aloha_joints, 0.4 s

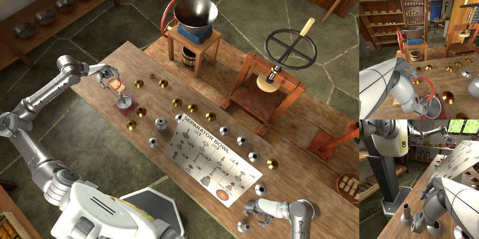R joints -14 83 20 111 133 -102 -46, 307 -484 103, -49 9 -87, 18 98 0, 25, tips 15 22 122, 17 80 123, 7 47 80, -10 44 72. L joints 29 82 -13 109 99 -61 32, 608 402 189, -8 -49 -87, -99 12 3, 40, tips 13 -12 128, 16 -89 129, 6 -48 69, -11 -46 61. Torso joints 624. Base. Camera 173 -191 1155, 37 18 -91, 43 -90 0
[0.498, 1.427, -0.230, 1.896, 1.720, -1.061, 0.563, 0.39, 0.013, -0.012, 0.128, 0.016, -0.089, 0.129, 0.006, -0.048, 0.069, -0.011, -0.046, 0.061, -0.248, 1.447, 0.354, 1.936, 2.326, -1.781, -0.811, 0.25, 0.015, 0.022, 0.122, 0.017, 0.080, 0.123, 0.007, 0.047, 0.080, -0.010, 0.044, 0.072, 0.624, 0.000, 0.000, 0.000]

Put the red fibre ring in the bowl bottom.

[0.469, 1.430, -0.207, 1.890, 1.774, -1.079, 0.492, 0.24, 0.012, -0.019, 0.127, 0.017, -0.081, 0.128, 0.006, -0.048, 0.069, -0.011, -0.046, 0.062, -0.248, 1.447, 0.353, 1.937, 2.325, -1.781, -0.811, 0.25, 0.015, 0.022, 0.122, 0.016, 0.080, 0.123, 0.007, 0.047, 0.080, -0.010, 0.044, 0.071, 0.624, 0.000, 0.000, 0.000]
